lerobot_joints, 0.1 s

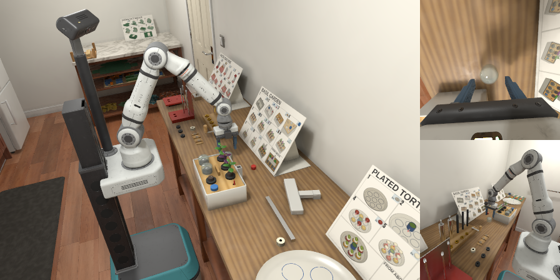R joints 17 23 118 0 39 77, 493 -131 69, 0 -1 -100, 100 -6 0, 67. Torso joints 511. Base. Camera 87 -1404 920, 21 83 -51, 95 -30 -10
{"j1.pos": 16.8, "j2.pos": 22.6, "j3.pos": 118.3, "j4.pos": -0.3, "j5.pos": 38.7, "j6.pos": 77.0, "grip.pos": 61, "t1.pos": 510.8, "forward.pos": 0.0, "left.pos": 0.0, "turn_left.pos": 0.0}

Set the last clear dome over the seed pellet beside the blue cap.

{"j1.pos": 16.7, "j2.pos": 24.8, "j3.pos": 119.4, "j4.pos": -0.4, "j5.pos": 35.5, "j6.pos": 77.2, "grip.pos": 61, "t1.pos": 510.8, "forward.pos": 0.0, "left.pos": 0.0, "turn_left.pos": 0.0}
